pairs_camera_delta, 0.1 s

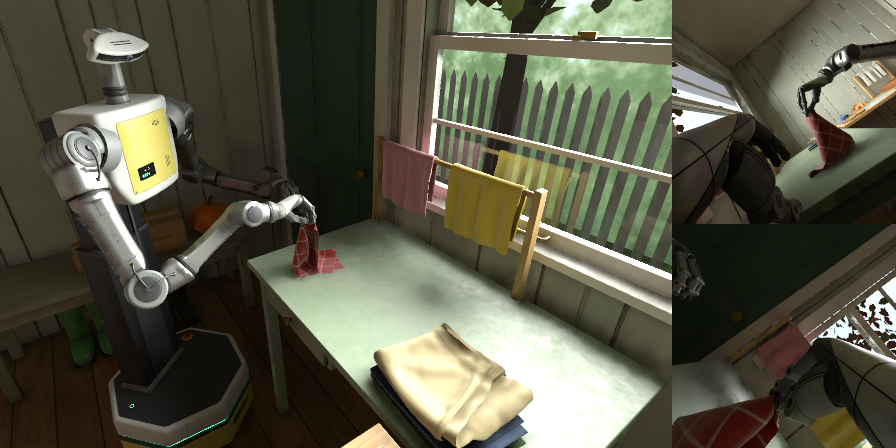R -90 -13 1343, 63 54 57, 44 -84 31, 0, tips 18 48 134, 27 57 137, 7 48 133, -11 46 128. L -188 -77 1659, 43 87 -24, -36 41 84, 50, tips 13 -17 134, 25 -84 135, 7 -84 135, -11 -84 131. Base. Camera 1598, -2 -89 -46

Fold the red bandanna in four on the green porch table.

R: position x=+0 y=+0 z=+0 thumb thumb_x=+5 thumb_y=+37 thumb_z=-23 index index_x=-10 index_y=-28 index_z=-14 middle middle_x=-2 middle_y=-7 middle_z=-4 ring ring_x=+0 ring_y=+0 ring_z=+0 | L: position x=+0 y=+0 z=+0 grip=-1 thumb thumb_x=+0 thumb_y=+1 thumb_z=+0 index index_x=+0 index_y=-1 index_z=+0 middle middle_x=+0 middle_y=-1 middle_z=+0 ring ring_x=+0 ring_y=+0 ring_z=+0 | base forward=+0 left=+0 turn_left=+0.0
